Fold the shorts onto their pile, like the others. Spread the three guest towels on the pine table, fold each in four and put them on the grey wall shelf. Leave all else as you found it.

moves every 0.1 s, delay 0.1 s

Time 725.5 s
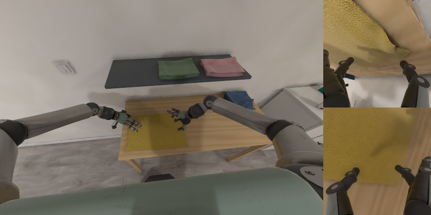C553 R528673347458589516456464582084t500449645i523600631m500550647r477602629e618594291 L446680356550582528435514575109t500564645i523398629m500437647r477398629e381578278 E494552

L498508495
L499506497
L500505498
L500504499
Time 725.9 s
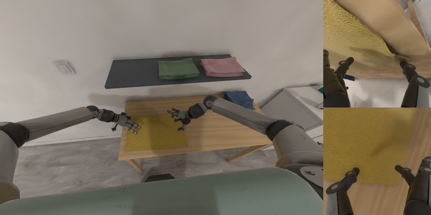C553 R528673347458589516456464582084t500449645i523600631m500550647r477602629e618594291 L445683354550582528435514575109t500564645i523398629m500437647r477398629e381580277 E494552

L500502499
L500501498
Lt500501500
hold
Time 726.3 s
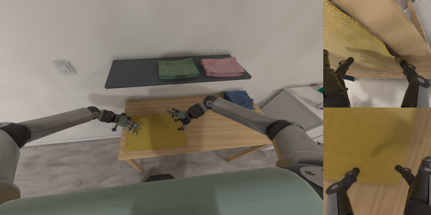C553 R528673347458589516456464582084t500449645i523600631m500550647r477602629e617594291 L445685354550582528435514575109t500564645i523398629m500437647r477398629e381581277 E494552

hold
L498501500500501500500
L497501500500502500500
L497500501499504500500
L496500502499505500500
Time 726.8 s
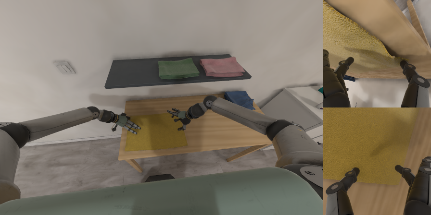C553 R528673347458589516456464582084t500449645i523600631m500550647r477602629e617594291 L444685354550582528436513576110t500564645i523398629m500437647r477398629e381581278 E494552

L495501503499506499500
L494500502499507499500
L494501502499508500500
L494501503499508500500
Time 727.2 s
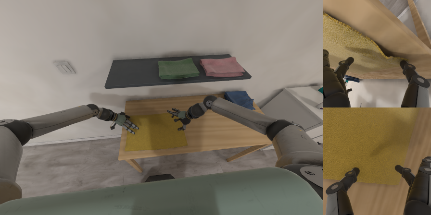C553 R528673347458589516456464582084t500449645i523600631m500550647r477602629e617594291 L442685355553582523443514581109t500564645i523398629m500437647r477398629e383580280 E494552

L495501503499507500500
L496501502499506500500
L496500501499504499500t500502500
L497500501499503499500
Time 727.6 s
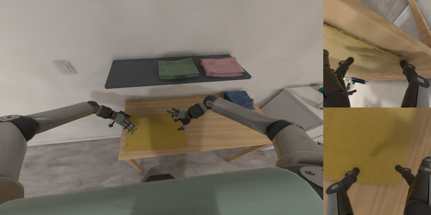C553 R528673347458589516456464582084t500449645i523600631m500550647r477602629e617594291 L440685356555582517452513587109t500564645i523398629m500437647r477398629e386579284 E494552

hold
hold
hold
R499499498501498499500 L500498498t500497500m500503500
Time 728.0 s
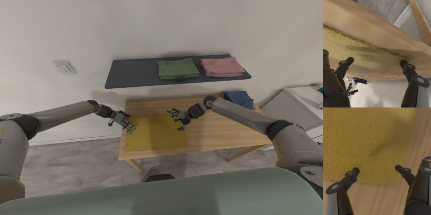C553 R528673347458589516456464582084t500449645i523600631m500550647r477602629e617594291 L440685357556582516455514588110t500565645i523398629m500437647r477398629e386579284 E494552

R497499496501496498500 L501495498t500493500m500506500
R494499492501494496500 L501491498t500489500m500509500
R492499490502492495500e492498510 L501487498t500490500m500510500
R490499488503489494500 L501486499500499500500t500492500m500504500
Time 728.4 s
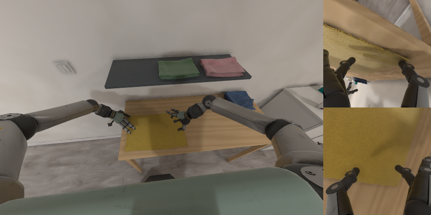C553 R527673345460590515450465579084t500449645i523600631m500550647r477602629e616594292 L440683356556582515455514588099t500559645i523398629m500442647r477398629e386578284 E494552

R489498486503488493500 L503488499500497500500m500504500
R488499486503488493500 L505491499500493500500t500500501i500500501m500510500r500501500
R488499485503488493500 L507493500500489501500t500505500m500501500r500500499
R488499485504488492500 L510494501500487501500t500501500m500500499r500499499
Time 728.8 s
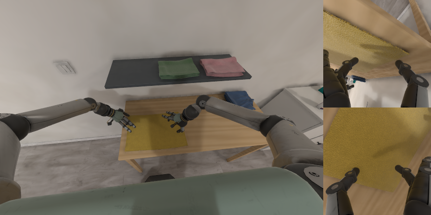C553 R523672341465593513436466569084t500448645i523600631m500550647r477602629e612594297 L441679356555582517452514586087t500553645i523398629m500448647r477398629e383575282 E494552

R487500485504489492500 L514494502500486500500t500498500m500499500
R487500484504489493500 L517495503500486500500t500496500m500499500
R488500484504488493500 L518496504500487501500t500497499
R487500485504488492500 L520496504501487501500
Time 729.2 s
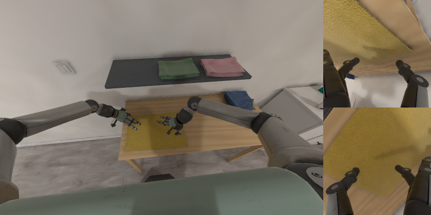C553 R517673333475596514420471552084t500448645i523600631m500550647r477602629e606595301 L446676358549582529433514573085t500554646i523398630m500451647r477397628e381577279 E494552

R486500485503488492500e477496517 L521496504501486501500i500500499e507504506
R487499486503489493500e477489520 L521498503500486501500
R488500487504489493500e476487520 L521498504500487501500i500499499
R488501488504490494500e476489518 L520499502500487501500
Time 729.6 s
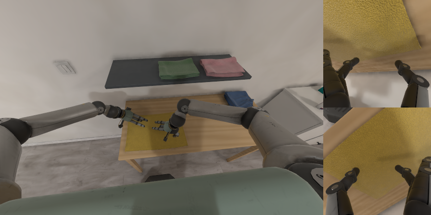C553 R512673328482597515410478537084t500448645i523600631m500550647r477602629e596593308 L454675360542583537421513559084t500552645i523399630m500450647r477397629e383579281 E494552

R488500488504490495500e476488516 L520498502501486502500
R488500488504491495500e476488515 L520499502502486502500
R488500489505492496500e476488514 L521499502502486502500
R489501489505492496500e476488513 L520500501501486503500
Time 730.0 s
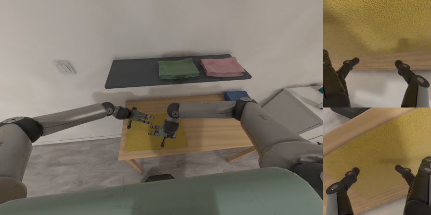C553 R506674322489597520403485520084t500448645i523600631m500550647r477602629e586588315 L464675362530583547409511539084t500552645i523397629m500450647r477397629e388583284 E494552

R489501490505491496500e474487512 L521499502501486503500
R489501491504492496500e474487511 L522499503501486503500
R489501490504492496500e471488509 L522500502501486503500
R489501490505492496500e470488508 L522500502501486503500
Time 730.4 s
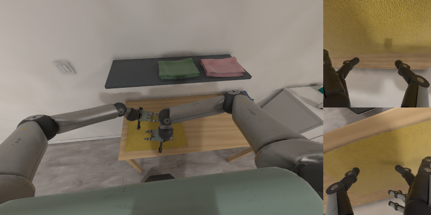C553 R501674318491596526401490506084t500448645i523600631m500550647r477602629e575583320 L472675364516583553402507519084t500552645i523397629m500450647r477397629e398587289 E494552

R489502491505492496500e468487507 L523499502501486503500
R490501493504492497500e473488505 L521500501501487503500
R492501494503493497500e478493502 L519500501501489502500
R494501495502495498500e484498499 L515499501501492502500
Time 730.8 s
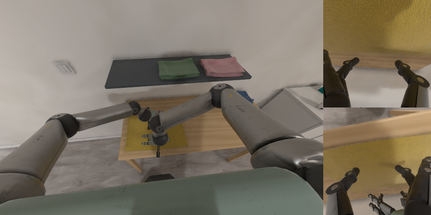C553 R497675315493595532400495493084t500448645i523600631m500550647r477602629e561577323 L482676365502583555400503498084t500552645i523397629m500450647r477397629e411593294 E494552

R496500496502497498500 L510500500500495502500
L505499500500497501500
hold
hold
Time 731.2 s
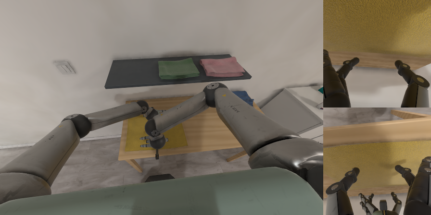C553 R495676313494594534401499488084t500448645i523600631m500550647r477602629e556577323 L486676365495583555401501489084t500552645i523397629m500450647r477397629e419596296 E494552

hold
R500502499 L500502499499500500500
R500505498 L500505499498500500500
R500508498499500500500 L501508499496500499500
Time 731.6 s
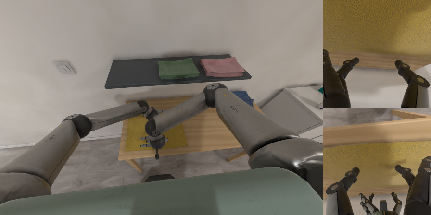C553 R495677313494594534401498488084t500448645i523600631m500550647r477602629e556577323 L486677366495584555401501489084t500552645i523397629m500450647r477397629e419596296 E494552

R501511498 L501510500494500499500
R501512497499500500500 L500511500493500500500
R501512497498500500500 L500511499493500500500
R500510498 L500510499493500499500
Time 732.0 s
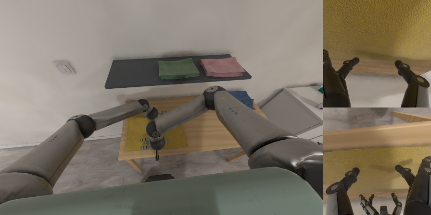C553 R495682313495595532401499488084t500448645i523600631m500550647r477602629e556580321 L486682365495588547401501489084t500552645i523397629m500450647r477397629e423597296 E494552

R500509498499500500500 L500508500494500499500
R500507499 L500506499
R500506499 L500505499
R501505499 L499505499
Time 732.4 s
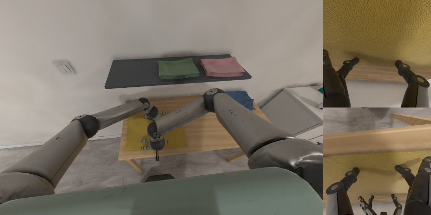C553 R494686312495595531401498488084t500448645i523600631m500550647r477602629e557583321 L486686365497591541401501489084t500552645i523397629m500450647r477397629e426598297 E494552

R500503499 L500503499
R500502499 L501501499
L501501499
hold
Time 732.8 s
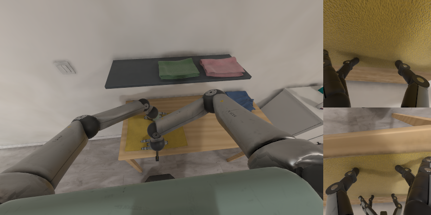C553 R494687313495595531401499488084t500448645i523600631m500550647r477602629e557584321 L486687366496591541401501489084t500552645i523397629m500450647r477397629e426598297 E494552

R501502499 L500500499t500499501
hold
Rt500500499
Rt500504500i500502498m500498500 Lt500498500m500501500
Rt500506500m500495500 Lt500495500m500505500
hold
Rt500505500m500495500 Lm500505500
Rm500495500 Lm500505500
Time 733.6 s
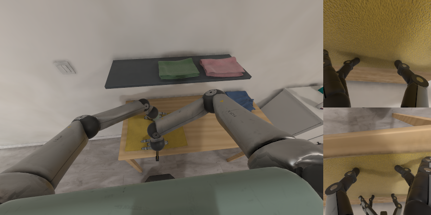C553 R495687313495595531401499488081t500449645i523600632m500548646r477602629e557584321 L486687366496591541401501489080t500550645i523397629m500452647r477397629e426598297 E494552

Rm500495500 Lt500497500m500505500
Rt500499500m500495500 Lt500497500m500505500
Rm500495500 Lt500496500m500505500
Rm500495500 Lt500496500m500505500
Rm500495500 Lt500496500m500505500
Rm500495500 Lt500496500m500505500
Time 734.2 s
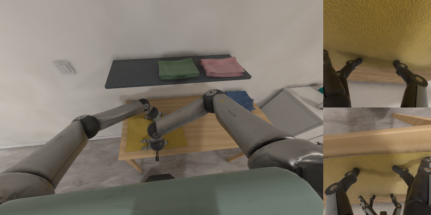C553 R494687313495595531401499488075t500449644i523600632m500542646r477602629e557584320 L486687366496591541401501489070t500546645i523397629m500459647r477397629e426598297 E494552

Rm500495501 Lt500495500m500505500
Rm500495501 Lt500495500m500505500
Rm500495500 Lt500495500m500505500
Rm500495500 Lt500495500m500505500
Rm500495500 Lt500495500m500505500
Rm500495500 Lt500495500m500505500
Rm500495500 Lt500495500m500505500
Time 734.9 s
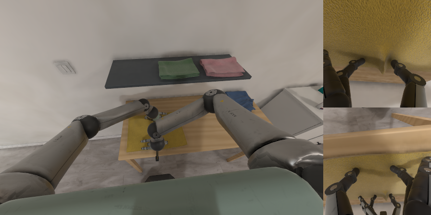C553 R494687313495595531401498488071t500449644i523600632m500538647r477602629e557584321 L486687366496591541401501489058t500541645i523397629m500465647r477397629e426598297 E494552

Rm500495500 Lt500495500m500505500
Rm500495500 Lt500495500m500505500
Rm500495500 Lt500495500m500505500
Rm500495500 Lt500495500m500505500
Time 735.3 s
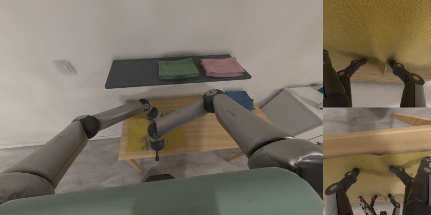C553 R494687313495595531401498488068t500449644i523600632m500535647r477602629e557584321 L486687366496591541401501489051t500537645i523397629m500469647r477397629e426598297 E494552

Rm500495500 Lt500495500m500505500
Rm500495500 Lt500495500m500505500
Rm500495500 Lt500495500m500505500
Rm500495500 Lt500495500m500505500
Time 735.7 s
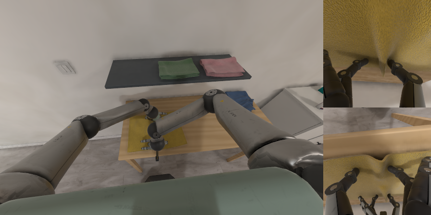C553 R494687313495595531401498488065t500449644i523600632m500532647r477602629e557584321 L486687366496591541401501489044t500534645i523397629m500473647r477397629e426598297 E494552

Rm500495500 Lt500495500m500506500
Rm500495500 Lt500495500m500506500
Rm500495500 Lt500495500m500506500
Rm500495500 Lt500495500m500506500
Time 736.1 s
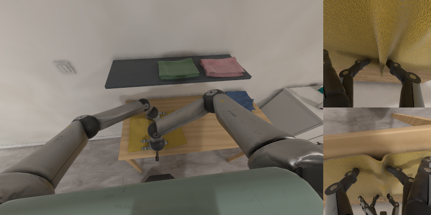C553 R494687313495595531401498488062t500449644i523600632m500528647r477602629e557584321 L486687366496591541401501489033t500529645i523397629m500478647r477397629e426598297 E494552

Rm500495500 Lt500495500m500506500
Rm500495500 Lt500495500m500506500
Rm500495500 Lt500494500m500506500
Rm500495500 Lm500507500
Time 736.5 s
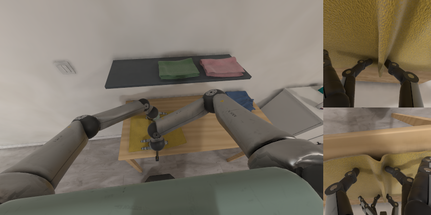C553 R494687313495595531401498488058t500449644i523600632m500525647r477602629e557584321 L486687366496591541401501489024t500525645i523397629m500483647r477397629e426598297 E494552

Rm500495500 Lt500494499m500507499
Rm500495500 Lt500494500m500507499
Rm500495500 Lm500507499
Rm500495500 Lt500495500
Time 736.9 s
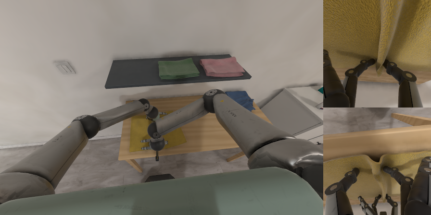C553 R494687313495595531401498488054t500449644i523600632m500520647r477602629e557584321 L486687366497591541401501489014t500520645i523397629m500489647r477397629e426598297 E494552

Rm500495500 Lt500494500m500506500
Rm500495500 Lt500494499m500506499
Rm500495500 Lt500493499m500507499
Rm500495500 Lt500493497i500501501m500510495r500501501
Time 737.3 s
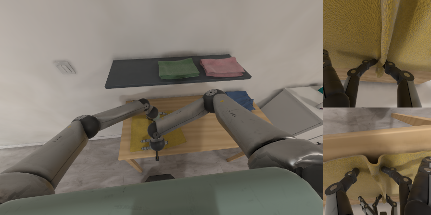C553 R494687313495595531401498488049t500449644i523600632m500516647r477602629e557584321 L486687366497591541401501489007t500517646i523397629m500492648r477397629e426598297 E494552

Rm500495500 Lt500483493i500505504m500524487r500505504
Rm500495500 Lt500475487i500506505m500536476r500506505
Rm500495500 Lt500473485i500506505m500537473r500506505
Rm500495500 Li500506505m500537474r500506505
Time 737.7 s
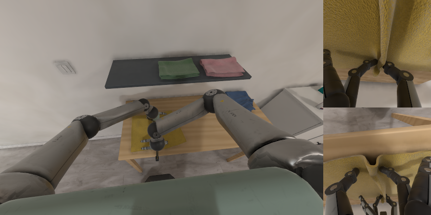C553 R494687313495595531401498488045t500449644i523600632m500511647r477602629e557584321 L486687366496591541401501489002t500515645i523401632m500495646r477401632e426598297 E494552

Rm500495500 Lt500474486i500506505r500506505
Rm500495500 Li500507505r500507505
Rm500495500 Li500507504r500507505
Rm500495500 Li500505503
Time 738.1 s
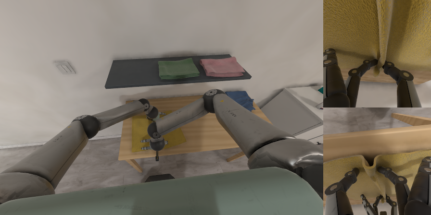C553 R494687313495595531401498488040t500449644i523600632m500506647r477602629e557584321 L486687366496591541401501489002t500515645i523407637m500495646r477407637e426598297 E494552

Rm500495500 Li500506504r500505503
Rt500514500i500501499m500487493r500498502 Li500507504r500502501
Rt500525498i500498501m500475484r500495504 Lr500502501
Rt500534495i500495504m500468475r500494505 Li500505503r500502501
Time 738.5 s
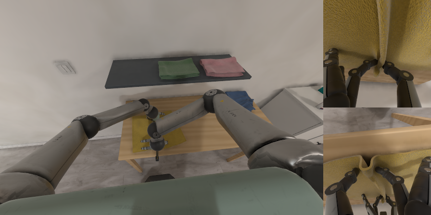C553 R494687313495595531401498488032t500450644i523600632m500500646r477602629e557584321 L486687366497591541401502489002t500515645i523411640m500495646r477414642e426598297 E494552

Rt500529494i500494505m500476481r500494505 Li500506503r500503501
Rt500524494i500495503m500484489r500494505 Li500506504
Ri500497502r500493505 Li500506503r500503501
Rt500523494i500497502r500493505 Lr500505502
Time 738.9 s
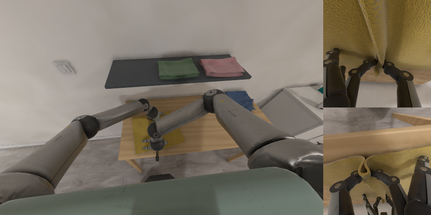C553 R495687313495595531401499488002t500465644i523592638m500485636r477596635e557584321 L486687366497591541401502489002t500515645i523413641m500495646r477417643e426598297 E494552

Rt500523494i500494504r500493504 Li500504502r500505502
Rt500524494r500493504 Li500506503
Ri500496502r500493504
Rr500493504
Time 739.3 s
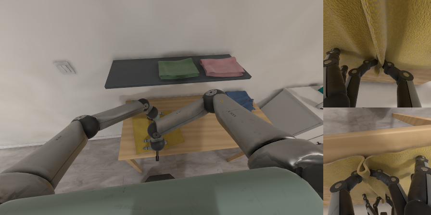C553 R494687313495595531401499488001t500466644i523589640m500485637r477587641e557584321 L486687366497591541401502489002t500515645i523414641m500495646r477421644e426598297 E494552

Ri500497502m500483487r500494503 Li500507503
R501501499i500494503
R500500499r500497501 L498500499i500507504
R499498499500500499500i500496502r500498501 L498498499501500502500i500506503
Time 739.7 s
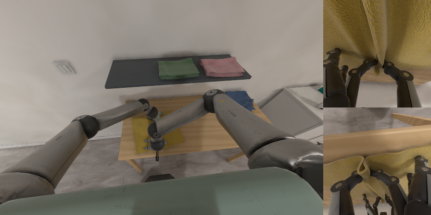C553 R494687313495595531401498488001t500466644i523588641m500485637r477580644e557584321 L486687366498591541401502489002t500515645i523415641m500495646r477422645e426598297 E494552

R499495499i500495503 L499495499i500506503
R499492499i500494503 L499492499502500502500i500506503
R498488498i500496502 L500489499503499502500
R498486498i500498501 L501486498503499501500
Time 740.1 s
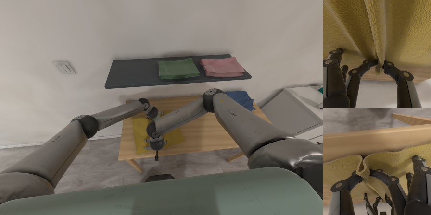C553 R494685312495595531401499488001t500467644i523582643m500485637r477578645e556583320 L486685365496591542401501489002t500515645i523420644m500495646r477422645e425598296 E494552

R499485499i500498501e495489503 L502484499503500501500
R499484499500501499500e493487504 L502484499503500501500
R500483499501500499500e492483505 L503483499504500501500
R501481499e492477506 L504481499504500501500
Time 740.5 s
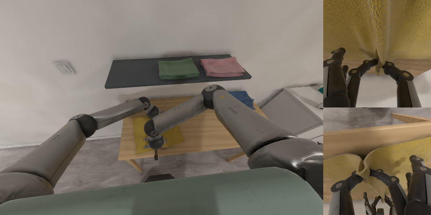C553 R493679312496595531401500488001t500467644i523579645m500485637r477578645e554578322 L487679365495589546401500488002t500515645i523422645m500495646r477422645e424597297 E494552

R502480498501500500500e491473506 L506480499504500501500
R502479498i500499500e490470505 L509479499504500500500
R504478498501501500500e490468504 L510478499504500500500
R504478498e491467503 L511478499505500501500
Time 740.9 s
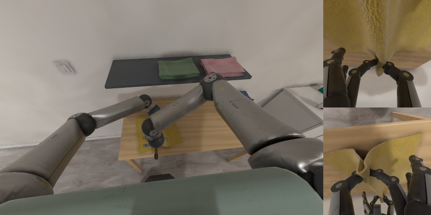C553 R494670312496595532401500488001t500467644i523578645m500485637r477578645e550567324 L489670365494586551401500488002t500515645i523422645m500495646r477422645e424595298 E494552

R504479498501500500500e493469502 L512479498504500501500
R504478498e495469501 L513478499504500501500
R506479497501500500500e498475501 L512479499504500501500
R508479498e504481501 L513479499503500500500
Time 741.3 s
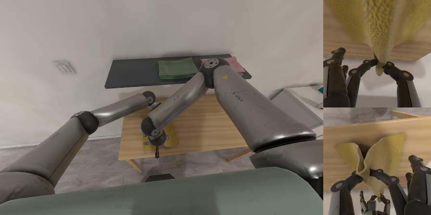C553 R496661311496594534401500488001t500467644i523578645m500485637r477578645e547553325 L494661365493582557401500488002t500514645i523422645m500495646r477422645e427594299 E494552

R510479498e506477500 L514478499503499500500
R511479499e504470498 L514479499503499501500
R513479499501500499500e506475498 L516480499503500501500
R514480498e512482499 L517480499503500501500
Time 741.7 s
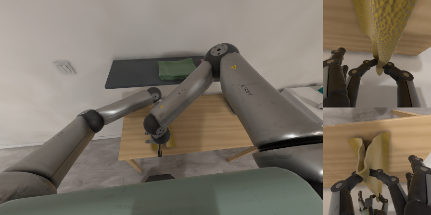C553 R500652311496594534401500488001t500467644i523578645m500485637r477578645e548542325 L500652366493579560401500488002t500514645i523422645m500495646r477422645e433594301 E494552

R515483498e517485500 L517482500503500501500e518492506
R516485500e519487500 L519485499503500500500e518486508
R517487500e522489499 L520487500e519472513
R519489500e524490499 L520489500501500501500e520469514
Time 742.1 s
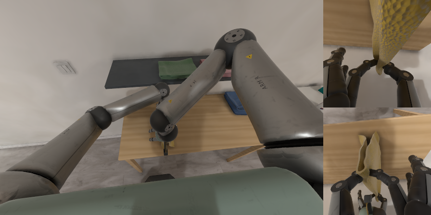C553 R506645311496593535401500488001t500466644i523578645m500485637r477578645e554534325 L506645366492577563401500488002t500514645i523422645m500495646r477422645e441590303 E494552

R520490500 L518490500e519477509
R518493499501500500500 L517492499501500500500e516488504
R513495499 L513494499e513491502
R508496499 L508496499e509492502
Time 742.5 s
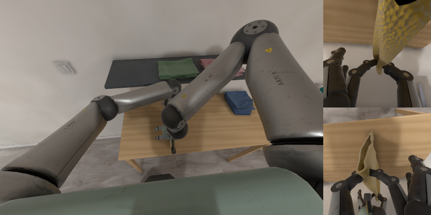C553 R514640312496593535401500488001t500466644i523578645m500485637r477578645e562530324 L515641367492576565401499488002t500514645i523422645m500495646r477422645e449580308 E494552

R504498499
hold
R499499499
L499499499
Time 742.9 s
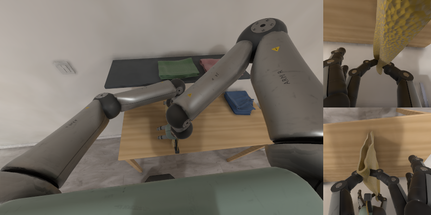C553 R517639312496593536401500488001t500466644i523578645m500485637r477578645e565529324 L518639367492575565401500488002t500514645i523422645m500495646r477422645e452578308 E494552

hold
hold
hold
R498499498
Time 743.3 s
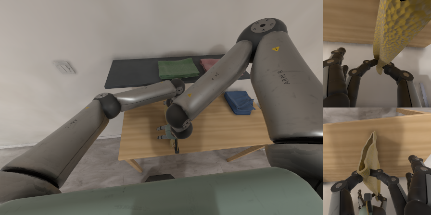C553 R517639312496593536401500488001t500466644i523578645m500485637r477578645e565529324 L518640367492576565401500488002t500514645i523422645m500495646r477422645e452578308 E494552

hold
hold
hold
hold
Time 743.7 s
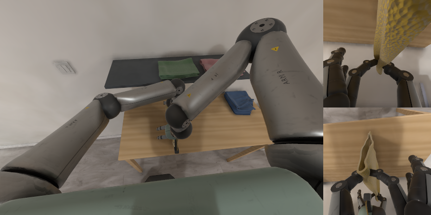C553 R517639312496593536401500488001t500466644i523578645m500485637r477578645e565529324 L518640367492576565401500488002t500514645i523422645m500495646r477422645e452578308 E494552

hold
hold
hold
hold
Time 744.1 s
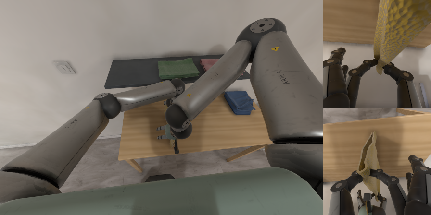C553 R517639312496593536401500488001t500466644i523578645m500485637r477578645e565529324 L518640367492576565401500488002t500514645i523422645m500495646r477422645e452578308 E494552

hold
hold
hold
hold
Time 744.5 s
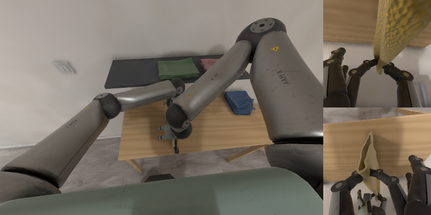C553 R517639312496593536401500488001t500466644i523578645m500485637r477578645e565529324 L518640367492576565401500488002t500514645i523422645m500495646r477422645e452578308 E494552

hold
hold
hold
hold
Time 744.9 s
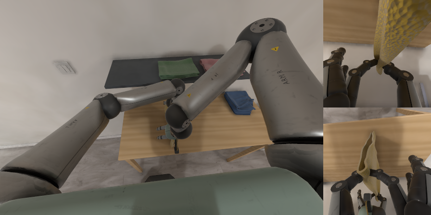C553 R517639312496593536401500488001t500466644i523578645m500485637r477578645e565529324 L518640367492576565401500488002t500514645i523422645m500495646r477422645e452578308 E494552

hold
hold
hold
hold
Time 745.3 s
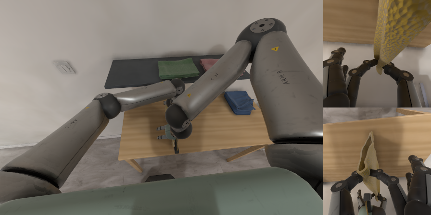C553 R517639312496593536401500488001t500466644i523578645m500485637r477578645e565529324 L518640367492576565401500488002t500514645i523422645m500495646r477422645e452578308 E494552

hold
hold
hold
hold
